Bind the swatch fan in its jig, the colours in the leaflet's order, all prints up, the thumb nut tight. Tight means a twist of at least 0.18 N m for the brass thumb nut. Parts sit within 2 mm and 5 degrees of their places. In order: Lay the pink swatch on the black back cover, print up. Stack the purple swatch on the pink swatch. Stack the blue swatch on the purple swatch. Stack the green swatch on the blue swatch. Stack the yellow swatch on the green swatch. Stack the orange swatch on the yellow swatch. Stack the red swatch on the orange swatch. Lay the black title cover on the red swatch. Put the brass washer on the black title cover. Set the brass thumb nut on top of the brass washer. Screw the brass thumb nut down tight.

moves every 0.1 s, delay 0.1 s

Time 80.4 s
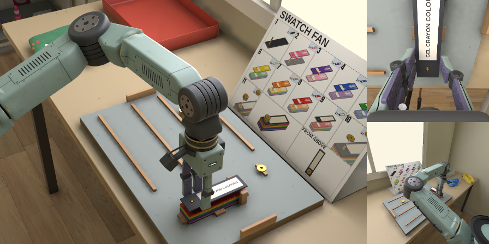C540 R516710443500600500551500414039e458658512

R500504500
R500504500
R500504500
R500503500
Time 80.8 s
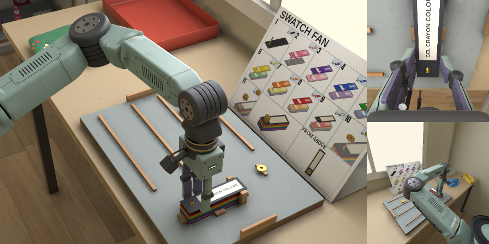C540 R516711443500600500551500414039e458659512

hold
hold
R500500500500501500510
hold
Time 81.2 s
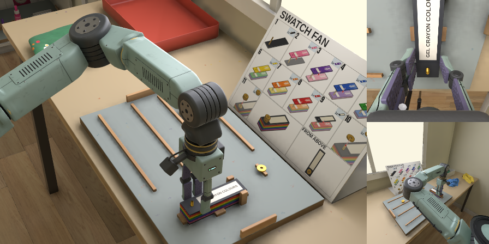C540 R516712443500600500551500414039e458659512

R500500500500500500500
hold
hold
hold
R503495503
